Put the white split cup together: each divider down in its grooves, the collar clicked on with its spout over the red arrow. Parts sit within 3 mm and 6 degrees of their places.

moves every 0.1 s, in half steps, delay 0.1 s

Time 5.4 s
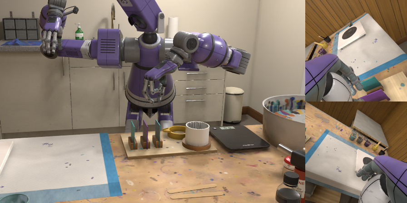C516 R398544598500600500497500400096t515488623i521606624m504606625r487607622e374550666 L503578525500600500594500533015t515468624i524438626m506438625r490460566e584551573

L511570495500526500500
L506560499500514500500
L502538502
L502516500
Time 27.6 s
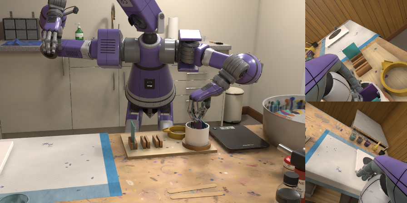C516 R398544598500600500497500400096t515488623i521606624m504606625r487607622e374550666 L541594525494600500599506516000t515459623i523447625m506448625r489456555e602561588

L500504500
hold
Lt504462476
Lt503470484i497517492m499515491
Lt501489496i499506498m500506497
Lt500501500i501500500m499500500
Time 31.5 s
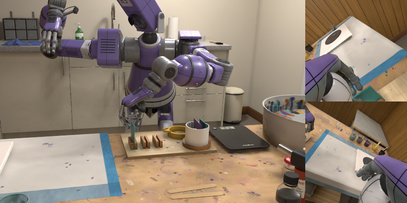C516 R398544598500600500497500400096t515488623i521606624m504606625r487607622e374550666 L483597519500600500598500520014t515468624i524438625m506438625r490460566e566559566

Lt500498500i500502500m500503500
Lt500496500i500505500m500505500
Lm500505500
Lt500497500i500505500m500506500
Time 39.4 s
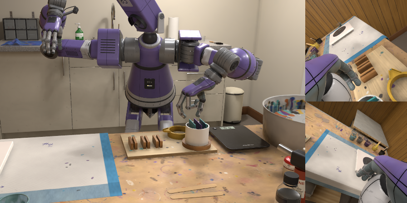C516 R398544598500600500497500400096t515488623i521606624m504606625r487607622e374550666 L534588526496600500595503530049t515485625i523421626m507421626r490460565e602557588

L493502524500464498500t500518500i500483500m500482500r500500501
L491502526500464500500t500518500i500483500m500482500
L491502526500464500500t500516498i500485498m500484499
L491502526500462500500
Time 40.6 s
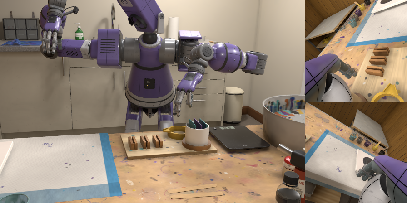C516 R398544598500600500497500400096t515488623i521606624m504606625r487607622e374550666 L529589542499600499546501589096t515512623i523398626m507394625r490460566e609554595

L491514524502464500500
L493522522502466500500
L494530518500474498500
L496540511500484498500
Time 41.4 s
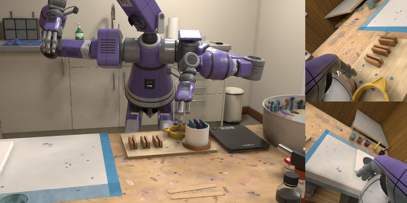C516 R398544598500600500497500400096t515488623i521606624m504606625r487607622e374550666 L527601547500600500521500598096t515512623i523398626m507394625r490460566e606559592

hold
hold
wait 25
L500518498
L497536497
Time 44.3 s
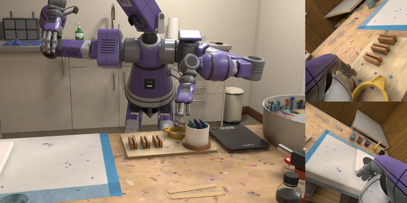C516 R398544598500600500497500400096t515488623i521606624m504606625r487607622e374550666 L527602547500600500521500598096t515512623i523398626m507394625r490460566e606559592

L498544498
L500540498
L500534500
L500532500
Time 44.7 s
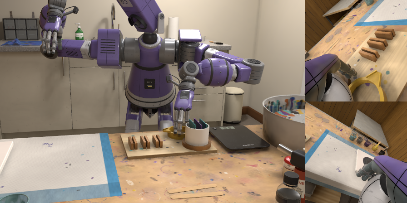C516 R398544598500600500497500400096t515488623i521606624m504606625r487607622e374550666 L527610546500600500521500598096t515512623i523398625m507394625r490460566e605564593

L500520500
hold
hold
Lt500492501i500498499m500504500
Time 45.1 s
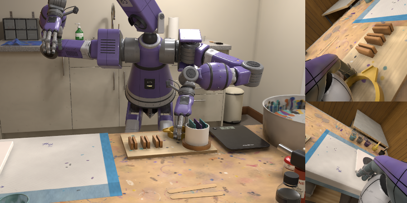C516 R398544598500600500497500400096t515488623i521606624m504606625r487607622e374550666 L527614546500600500521500598096t515512623i523398625m507394625r490460566e605565593

Lt500489502m500509501
Lm500511500
Lt500490502i500503501m500503501r500500499
Lt500490502i500504501r500499498
Lt501486502i500507502m500502501
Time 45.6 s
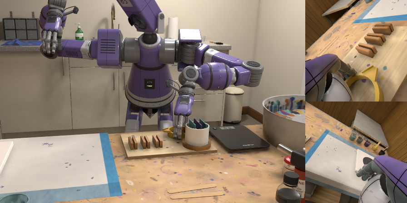C516 R398544598500600500497500400096t515488623i521606624m504606625r487607622e374550666 L527614546500600500521500598091t515505624i523399626m507401626r490460565e605565593

Lm499506500r500499498
Lt501487501i500508502m499507500r500500498
Lt501486501i499510502
L500498500t501484501m500507500r500500498
L500484500500502500500t500483501
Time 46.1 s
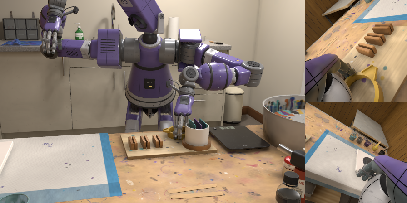C516 R398544598500600500497500400096t515488623i521606624m504606625r487607622e374550666 L527614546500600500521500598088t515504624i523400626m506401626r490459562e605565593

L500466500500506500500t500481501m500508500
L500456500500516500500t500481501i500509501m500509500
L500458500500528500500t501480501i500510502r500500499
L500458500500534500500t501478501i500511502m500510500e518466515
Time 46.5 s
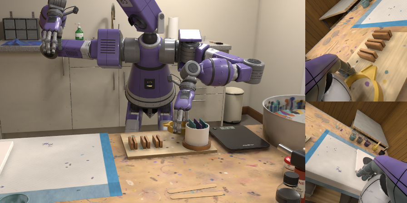C516 R398544598500600500497500400096t515488623i521606624m504606625r487607622e374550666 L527606547500600500532500595087t515503624i523401626m506401625r490459561e607561594

L502456500500538500500
L500452500500538500500t501476501i499512502m500512500
L500452500500538500500t501475501
L500454498500538500500t501473501i499513502m500513500r500499499
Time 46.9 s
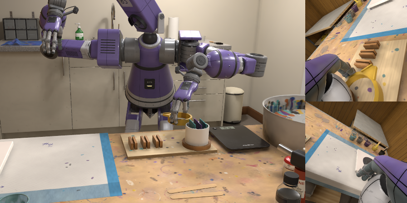C516 R398544598500600500497500400096t515488623i521606624m504606625r487607622e374550666 L527596547501600500556500583086t515503624i523401626m506402625r490459560e610555597

L502456498500538500500
L503460495500538500500t501471500i499514502m500514500
L506468490502540500500
L512480481500540500500t501469500i499515503m500515500r500500499
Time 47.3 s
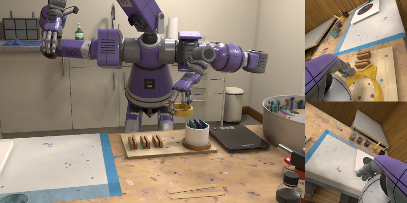C516 R398544598500600500497500400096t515488623i521606624m504606625r487607622e374550666 L528588546501600500576500564086t515502624i523401626m506402625r490458560e610552597

L517490474500538500500t501467500i499516503m500516500
L520496469500538500500
L519500467500538500500t501465499i499518503m500517500
L519502467500540500500t502464498i499519502m500518499
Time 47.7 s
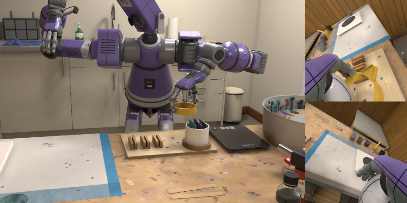C516 R398544598500600500497500400096t515488623i521606624m504606625r487607622e374550666 L531587540500600500590500544087t515502624i524400626m506402626r490458559e609553596

L519500467500538500500t502463498i498520502r500500499e483498477
L521500467500538500500t502461498m500519499
L521500467500538500500
L521502467500540500500t502459497i499520502m500520499
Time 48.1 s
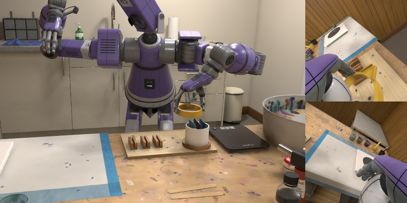C516 R398544598500600500497500400096t515488623i521606624m504606625r487607622e374550666 L536587533500600500599500515086t515502624i523401626m506402626r490458558e604554590

L519500467500538498500
L519500467500538498500t502457496i499521502m500522498r499499499
L518500471500536498500t503456496i498522503
L515506476500528500500t503455495i498523502m500523498
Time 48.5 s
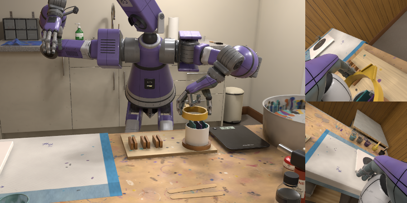C516 R398544598500600500497500400096t515488623i521606624m504606625r487607622e374550666 L540587526500600500599500488085t515502624i524401626m507402626r490457557e597554582

L509512484500520500500
L505512493t503453494i498525502m500524498
Lt503452494i498525502m500525498r500500499
hold
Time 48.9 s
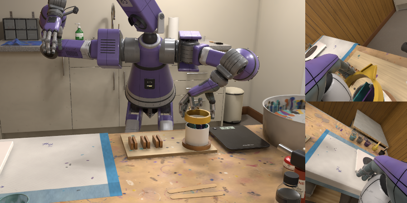C516 R398544598500600500497500400096t515488623i521606624m504606625r487607622e374550666 L541589524500600500598500479085t515502624i523401626m507402626r489457557e594555580

hold
L502506500496500499500
L502514502492502500500
L502520502
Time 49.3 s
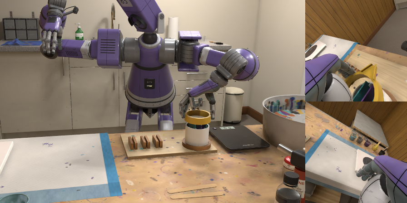C516 R398544598500600500497500400096t515488623i521606624m504606625r487607622e374550666 L541590524500600498598499479085t515502624i523401626m507402626r489457556e595556581

L502522500496500501500
L500524500
L500522500
L500514500
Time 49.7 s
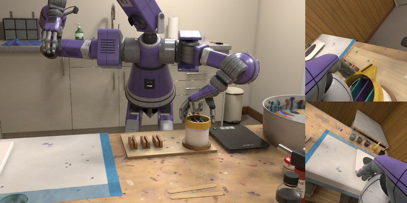C516 R398544598500600500497500400096t515488623i521606624m504606625r487607622e374550666 L542595524500600496598499479085t515502624i523401626m507402626r489457556e596558582

hold
hold
hold
hold
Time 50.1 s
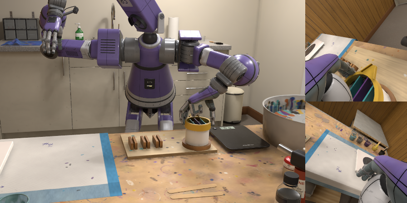C516 R398544598500600500497500400096t515488623i521606624m504606625r487607622e374550666 L542596524500600496598499479085t515502624i523401626m507402626r489457556e596558582

L500506500
L500514500
L500518500e503500503
L500524500
L500530500
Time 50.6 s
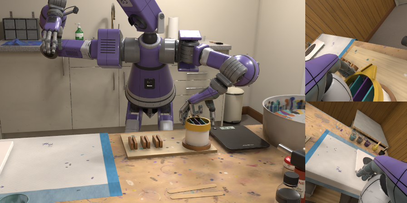C516 R398544598500600500497500400096t515488623i521606624m504606625r487607622e374550666 L542596524499600495598500479085t515502624i523401626m507402626r489457556e596558582

L500536500t503449493i499524502m499523498
hold
Lt503450494i499522502m499521499
L500526500t503452495
L500520500
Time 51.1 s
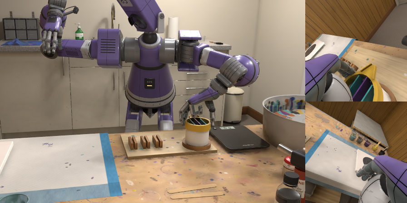C516 R398544598500600500497500400096t515488623i521606624m504606625r487607622e374550666 L541597524499600495598500479085t515502624i524402626m506402625r489457556e596558582

L500512500
L500504500
L500498500
L500492500
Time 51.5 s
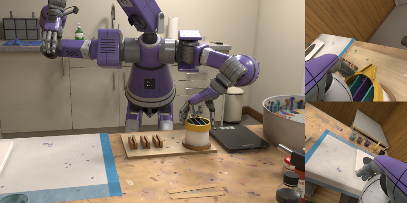C516 R398544598500600500497500400096t515488623i521606624m504606625r487607622e374550666 L542596524500600496598499479085t515502624i524402626m506402626r489457556e596558582

L500492500
Lt503451494
hold
hold
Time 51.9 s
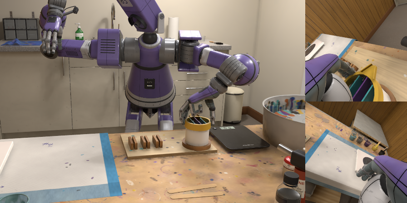C516 R398544598500600500497500400096t515488623i521606624m504606625r487607622e374550666 L542596524500600496598499479085t515502624i524401626m506402626r489457556e596558582

L500502500
L500504500
L500504500
Lt502462498i499518502m500517499
Lt500487501i500506501m500506500
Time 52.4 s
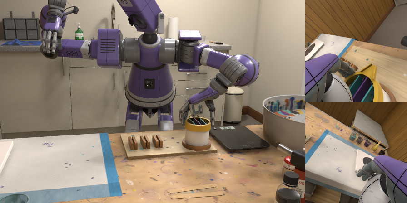C516 R398544598500600500497500400096t515488623i521606624m504606625r487607622e374550666 L542596524500600496598499479087t515502624i524400626m506401625r489457556e596558582

Lt500501500i500499500m500499500
Lt500501500i500499500m500499500
Lt500501500i500499500m500498500
L500500500t500501500i500499500m500498500
Lt500506499i500497499m500495500r500501502
Lt501509498i500496499m500495500r500501505
Lt501507499
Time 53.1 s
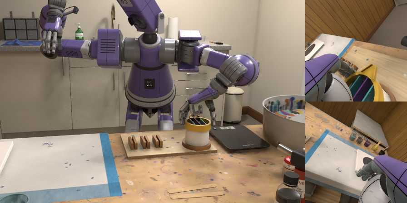C516 R398544598500600500497500400096t515488623i521606624m504606625r487607622e374550666 L542596524500600496598499479096t514508623i524397625m506396626r489458557e596558582

Lt500503500r500501506
Lr501501505
Lr501501504
Lr500501503
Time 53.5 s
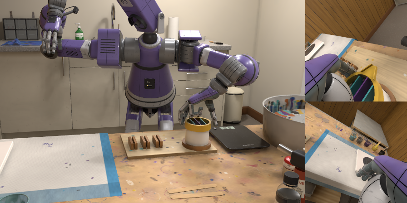C516 R398544598500600500497500400096t515488623i521606624m504606625r487607622e374550666 L542596524500600496598499479096t515513623i524394624m506394625r490459564e596558582

hold
Lr500500501
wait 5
L500496500
L500480500
L500458500
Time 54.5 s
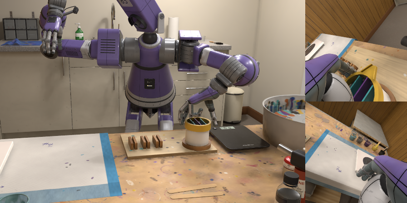C516 R398544598500600500497500400096t515488623i521606624m504606625r487607622e374550666 L542596524500600496598499479096t515513623i524394624m506394625r490460566e596557582

L498434502504494499500
L500418508506486501500e504462501
L502412528506474501500
L505414550504466501500
